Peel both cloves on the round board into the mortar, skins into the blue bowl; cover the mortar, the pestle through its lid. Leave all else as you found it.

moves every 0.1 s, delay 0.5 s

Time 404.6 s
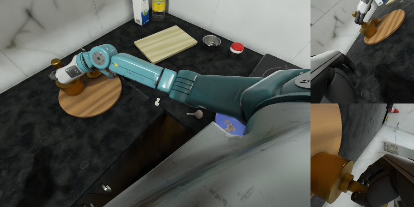C557 R411604354433545560434502425014t516533624i520563625m504560625e523585319 L397613261496598517518517403017t517476606i517430608m506456574e386550161 E463557

hold
hold
hold
R500500500t501525490i500481493m501491496
Rt500512496i501491497m500496498
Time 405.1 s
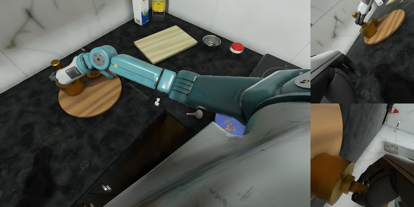C557 R410604354433545559434502425014t515533624i520563625m504560625e523585318 L397613261496598517518517403017t517476606i517430608m506456574e386550161 E463557

Rt500499500i500501500m499500500
Rm500501500
Rt500499500i499502500m500502500
Rt500499500i500502500m500502500
Rt500497500i500504500m500504500
Rt500490500i500509500m500510500
Rt500486500i501514500m500515500
Rt501487500m500514500
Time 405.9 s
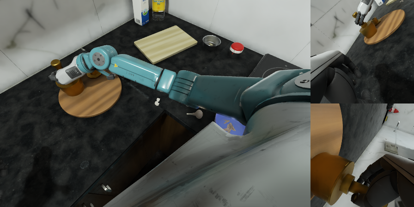C557 R410604354433545560434502425018t515530624i520565625m504562625e523585318 L397613261496598517518518403017t517476606i517430608m506456574e386550161 E463557

Ri501506500
hold
hold
hold
hold
